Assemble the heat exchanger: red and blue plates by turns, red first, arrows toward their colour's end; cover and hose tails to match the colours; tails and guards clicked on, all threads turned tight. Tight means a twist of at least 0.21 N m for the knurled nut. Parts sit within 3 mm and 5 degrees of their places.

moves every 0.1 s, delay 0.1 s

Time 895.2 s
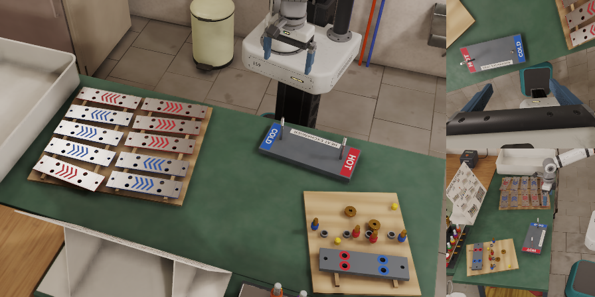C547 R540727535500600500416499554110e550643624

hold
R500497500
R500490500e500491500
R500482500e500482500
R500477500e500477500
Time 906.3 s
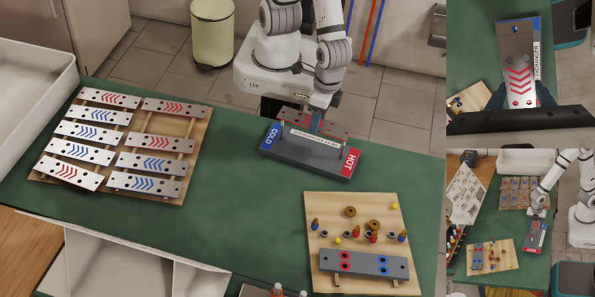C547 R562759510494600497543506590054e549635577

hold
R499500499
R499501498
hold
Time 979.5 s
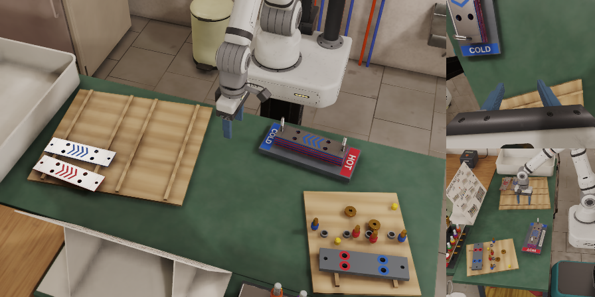C547 R497756504501600501458501409066e526638569

R432501490
R432501491
R432500490
R431500490
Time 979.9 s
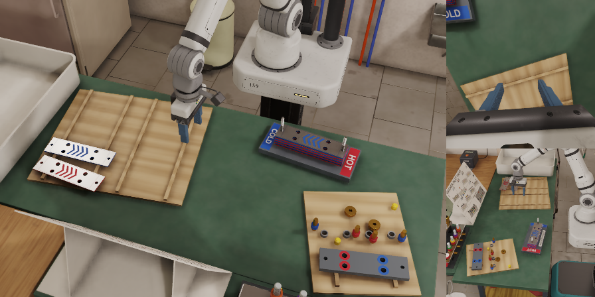C547 R469756500501600501458501409066e513644563

R432501490500499501500
R432501491
R432501490
R432502490499500501500
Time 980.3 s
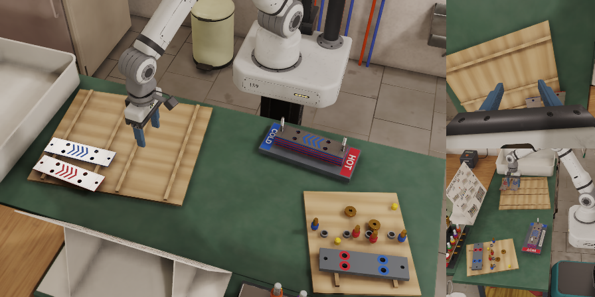C547 R441756497501600501459501409066e498654557

R433509490
R433518490
R432531490
R433540490500499501500
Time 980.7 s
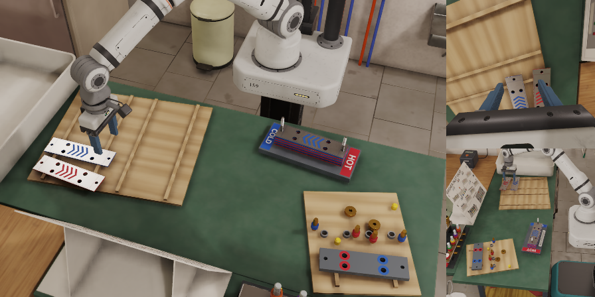C547 R413762493501600500459501409066e480672550

R440541491
R448537492
R463526494499500501500
R478517496
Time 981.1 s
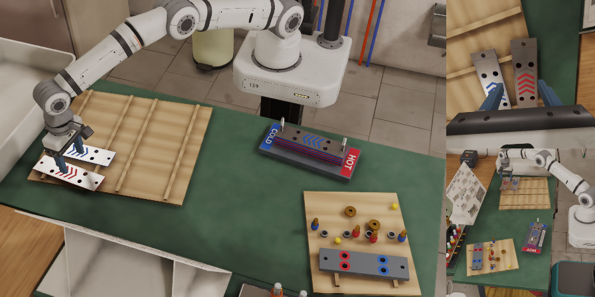C547 R392777491501600501459501409066e465701546

R491506497
R498502499
hold
R500500500
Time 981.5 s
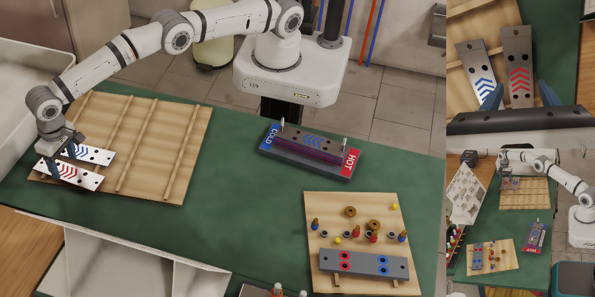C547 R389779490500600500459500409066e464706545

hold
R500502500
R499505500
R499511501500501500500
R499515501
